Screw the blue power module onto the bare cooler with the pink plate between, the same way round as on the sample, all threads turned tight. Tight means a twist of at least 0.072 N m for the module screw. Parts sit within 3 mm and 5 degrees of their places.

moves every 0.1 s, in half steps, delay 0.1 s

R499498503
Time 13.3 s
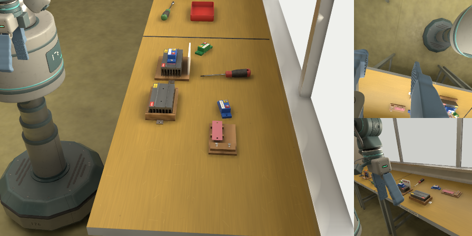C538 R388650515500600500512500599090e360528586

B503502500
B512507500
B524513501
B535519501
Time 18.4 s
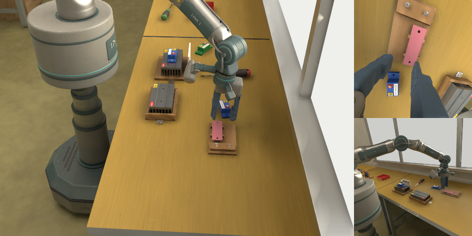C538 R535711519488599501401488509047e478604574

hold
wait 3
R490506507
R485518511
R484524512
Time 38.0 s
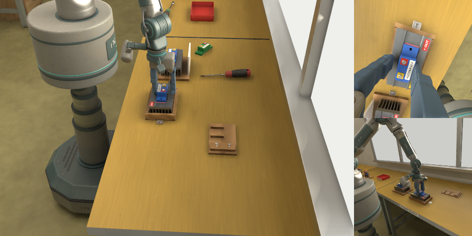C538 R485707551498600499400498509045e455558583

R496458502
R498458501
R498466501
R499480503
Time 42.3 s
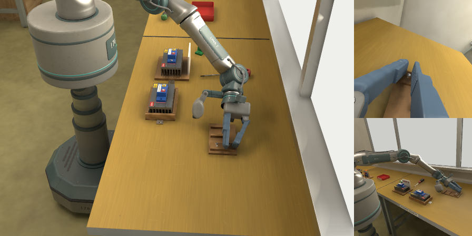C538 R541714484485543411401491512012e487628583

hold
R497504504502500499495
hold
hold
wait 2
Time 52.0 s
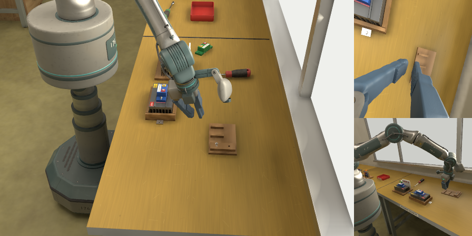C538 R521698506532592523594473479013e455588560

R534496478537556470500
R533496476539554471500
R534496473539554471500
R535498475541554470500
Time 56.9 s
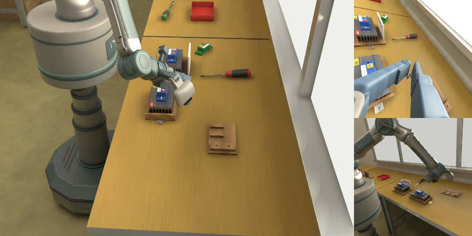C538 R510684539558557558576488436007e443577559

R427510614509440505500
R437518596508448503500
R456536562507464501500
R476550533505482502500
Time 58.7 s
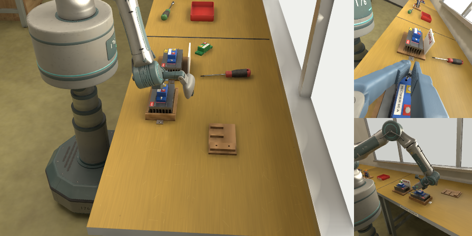C538 R492700566519554582598491483007e451586559

R499500503499500498500
hold
hold
hold
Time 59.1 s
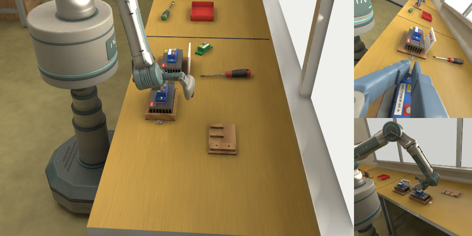C538 R492701566519555582598491483007e451586558

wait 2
R499500503
R499502503
R499504503
R498504501
R498504501
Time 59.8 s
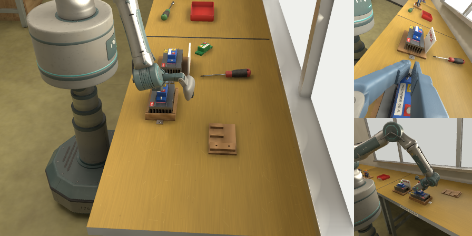C538 R492702566519555582598491483007e452587558

R498504501
R499502503
hold
hold
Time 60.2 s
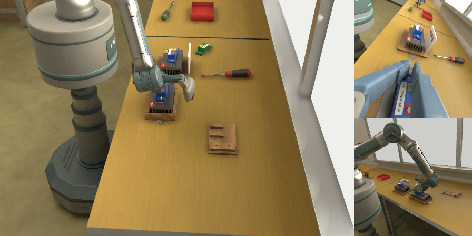C538 R492703566519555582598490483007e452588558

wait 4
R498498501500500500507
hold
hold
hold
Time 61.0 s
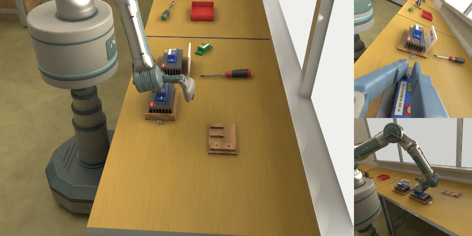C538 R492703566519555582598491483014e452588558

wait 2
R499492503
R499486503
R499478503
R499468503
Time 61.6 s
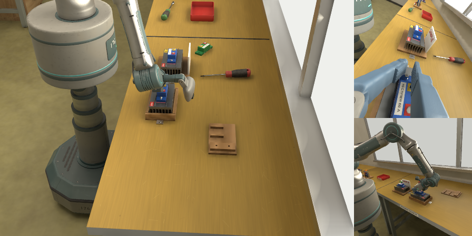C538 R492702566519555582598491483014e452587558

R498466501
R499474503
R499484503
R499492503
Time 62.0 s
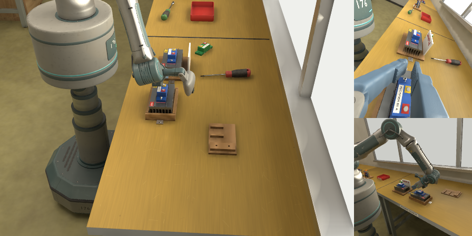C538 R493696566519555581598490483014e451583560

hold
hold
R517500512490486498538
R539502526480470494500
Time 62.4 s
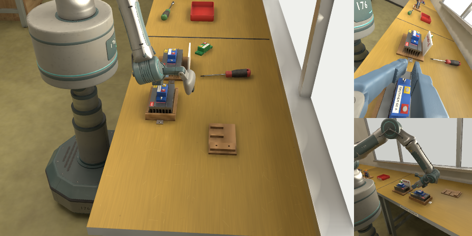C538 R493696566518555581598490484014e451582560

R563504539470456488500
R575508547464446484500
R582508548463440482500
R586508548464440479500
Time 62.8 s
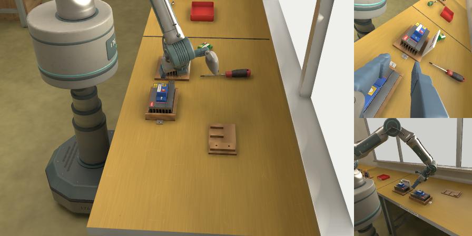C538 R507698575497572569596482523052e463579572

R589506549465440477500
R590506551465440477500
R594506549467440476500
R596506550470440474500
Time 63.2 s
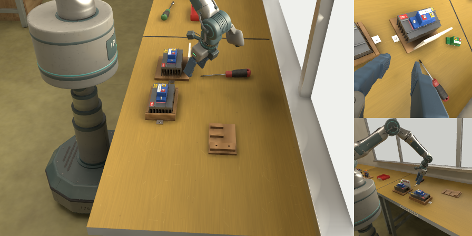C538 R527700585484589543571480568052e477576590

R602506552469438472500
R602506554471440472500
R601506554474442472500
R595510548476446476500
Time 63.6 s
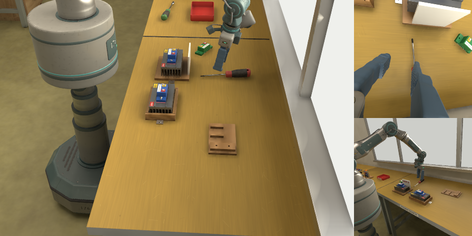C538 R550701596489598516529488595052e486576608

R579516540479458479500
R556520531486470484500
R529524515493484490500
R508526503
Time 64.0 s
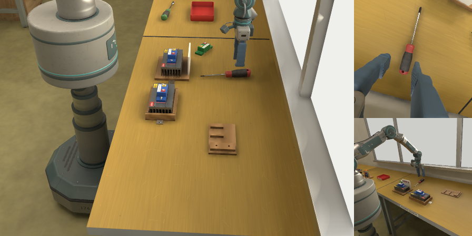C538 R565705605499600500499500600052e492580619

R497514499
hold
hold
hold
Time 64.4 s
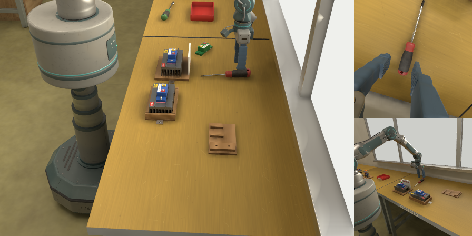C538 R566708605500600500499500600052e493583620

hold
hold
R497498499
R497500499
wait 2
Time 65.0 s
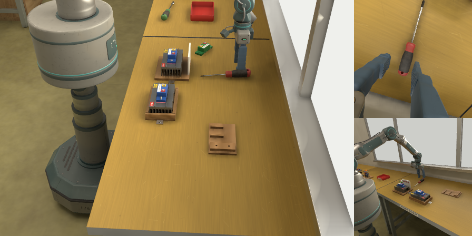C538 R566709604500600500499500600052e493583619

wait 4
R497516499
R497536499
R498544501
R498538501
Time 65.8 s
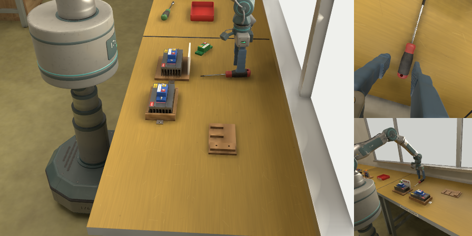C538 R566713604500600500499500600052e494586619

R496532502
R496526502
R498512501
R498502501
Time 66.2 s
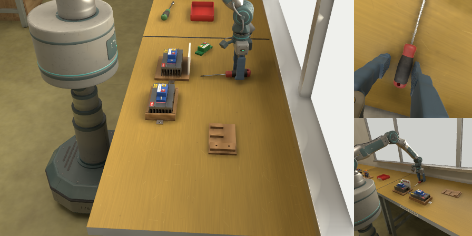C538 R565721604500600500499500600052e496591619

hold
R498498501500500500460
R498496501500500500460
R498496501500500500460
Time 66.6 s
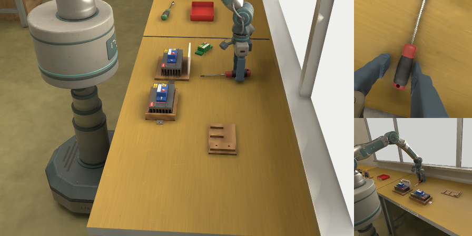C538 R566721604500600500499500600046e497591618

R498496501500500500464
R498498501
hold
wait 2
R498476501
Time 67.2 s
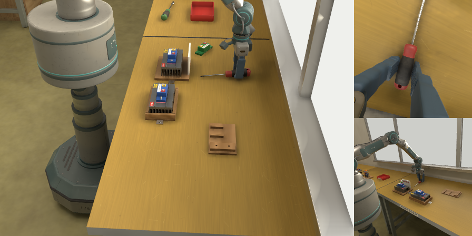C538 R566721604500600500499500600031e497591618

R496454495501500497500
R485438472509502491500
R472436445517502485500
R463442420525502477500
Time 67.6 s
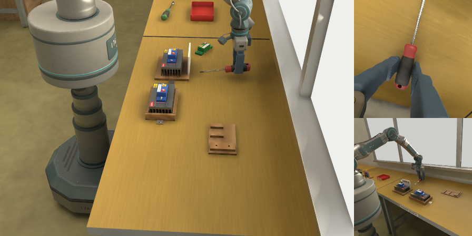C538 R564712600505600504499496600031e493584617

R456452406528504474500
R454458398523506469500
R458460396515506466500
R456462397504508465500
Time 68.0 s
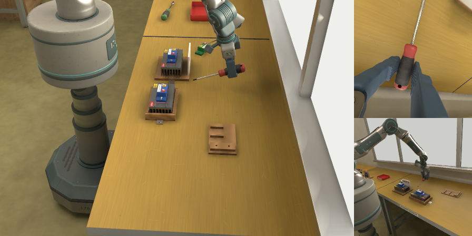C538 R555702579526594521500478598031e481573599

R455464395494512468500
R454466393483512473500
R457468394476512476500
R459472402475512481500
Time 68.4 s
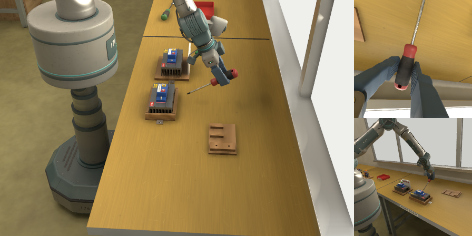C538 R545695555548587512503485599031e468566587

R463480416477510484500
R473498438481506489500
R481514460488504493500
R490520483
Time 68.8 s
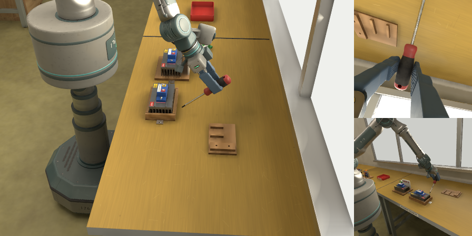C538 R538693538558582497508498600031e460563582

R496518497497502499500
R499510503
hold
hold
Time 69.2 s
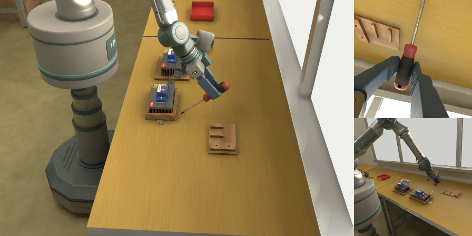C538 R538697537558581494509500600031e461566579

hold
hold
R500496504
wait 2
R497496504
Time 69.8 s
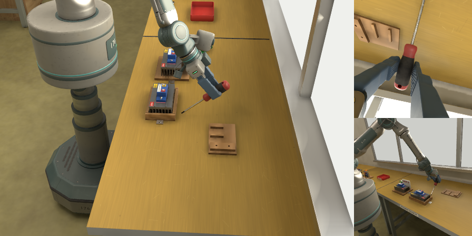C538 R538697537558581494509500600031e461566579

hold
hold
R488498503
R479496503
R478496504
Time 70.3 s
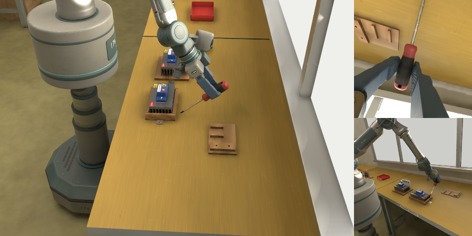C538 R537697537558581494509500600031e461566579

R480496505
R481488507501500506500
R478478506502500514500
R469470505502498523500
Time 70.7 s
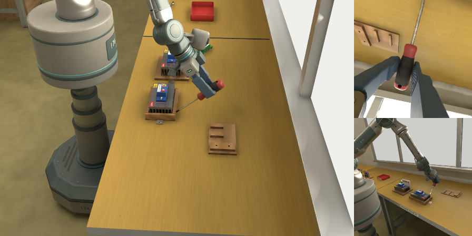C538 R533695538556582495509500600031e459564580

R459468506503500530500
R452464507502500532500
R446466508503500534500
R439468507504500536500
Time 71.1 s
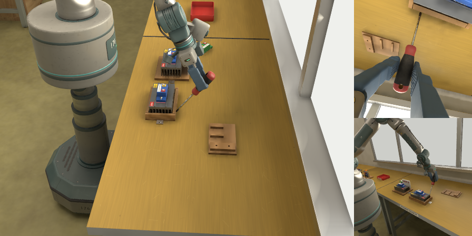C538 R525688539539592497509500600031e456557584

R435472506502500537500
R435478506502500537500
R435482508503500534500
R443486505503500530500
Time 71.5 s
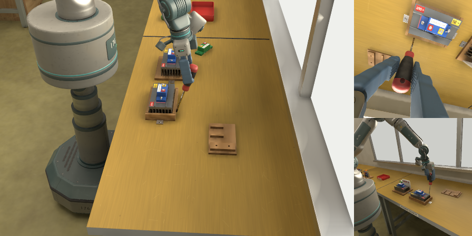C538 R512683540515599499509500600031e453552588

R452492505501500526500
R469496504500500520500
R486496504
R497496504
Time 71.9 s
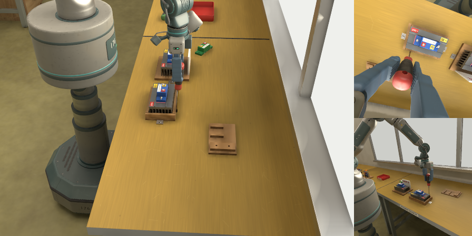C538 R504682540500600500509500600031e453552589

R504496503
R507494501
R510492502
R505492502
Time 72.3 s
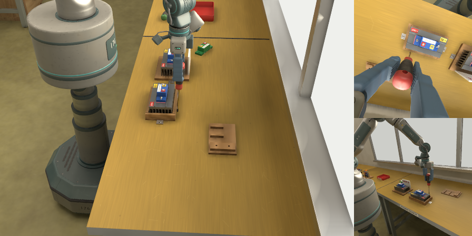C538 R505682540499600500509500600031e454552589

R501494502
hold
hold
R499474503
R499448503
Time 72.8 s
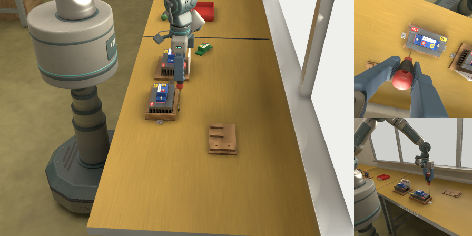C538 R505681540500600500509500600031e454552589

R499416503
R497400504500498500500
R494404505500488500500
R489422510500476500500
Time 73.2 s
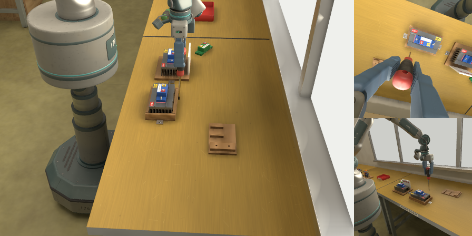C538 R506666540500600500508500600031e449546594

R485442516502460499500
R481458520502446499500
R474474525499428498500
R471486531499412498500
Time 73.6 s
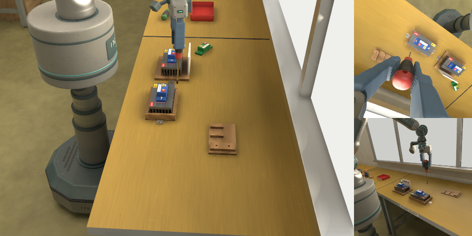C538 R503653543501600500480500598031e443539600

R468494535501404497500
R468496535502404499500
R467496533502404499500
R468498535502402499500
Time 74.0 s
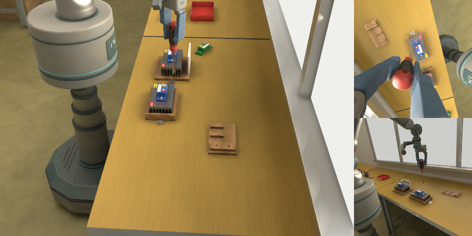C538 R496651550502600501422501562031e437535605

R466500536502404499500
R467502533502408499500
R472512529503418501500
R475524523503432501500
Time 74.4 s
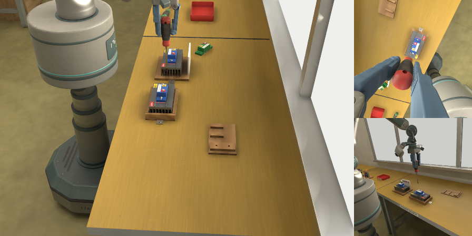C538 R490652557502600503400502495031e433532609

R485538516500458500500
R491546509500482500500
R497538504
R499526503
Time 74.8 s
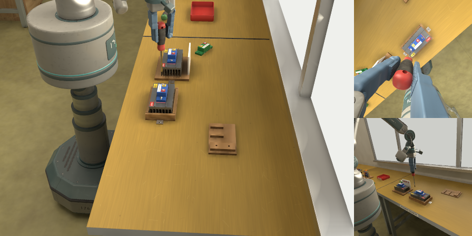C538 R486660560500600505408501462031e435533607

R497512504499500498500
R497502504
hold
hold
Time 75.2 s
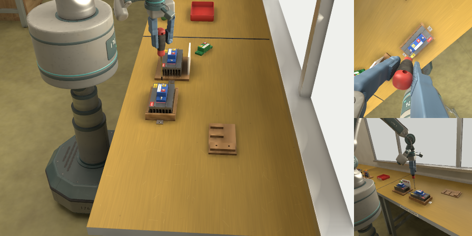C538 R486664560500600504408502462031e436534606

hold
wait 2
R498508496
R501518493
R500518496
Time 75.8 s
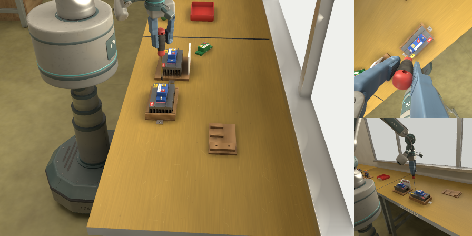C538 R486665559500600504408502462031e437535605

R498512501
R496508506
R496508506
R498512505
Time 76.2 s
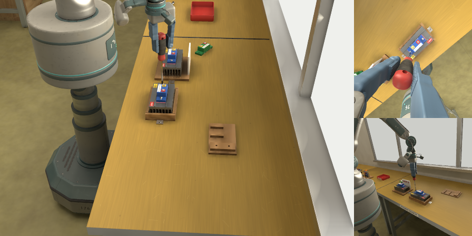C538 R487668559500600504408502462031e438536603

R498514505
hold
hold
hold
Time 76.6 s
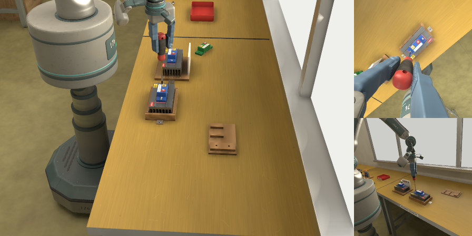C538 R486668559500600504408502462031e439536603

R497512504
R497510504
R499506503
R499504503
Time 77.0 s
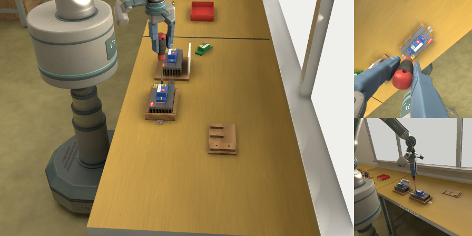C538 R487668559500600504408502462031e439536603

R498502501
R498498501
R500498500
R500498500
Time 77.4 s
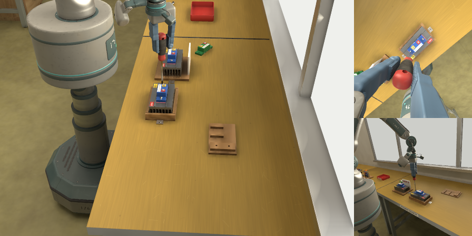C538 R487668558500600505408502462031e439536603

R502496499
R504496498
hold
hold
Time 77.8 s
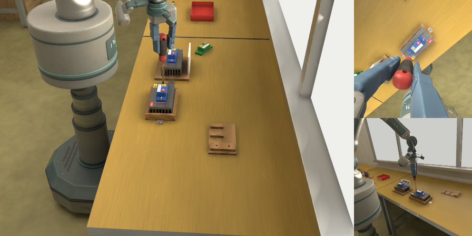C538 R488668558499600505408501462031e439537602

hold
R497498504497522499500
R496498506497548499500
R496498511497574499500
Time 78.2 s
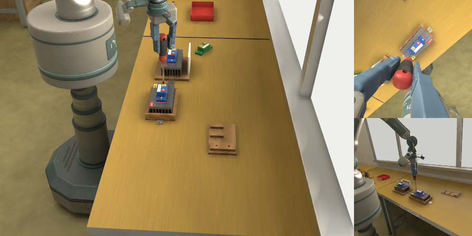C538 R488668558500600505405501467031e439537602

R495498513497594499500
R498498514499604498500
R499498516499606498500
R503498516500606500500
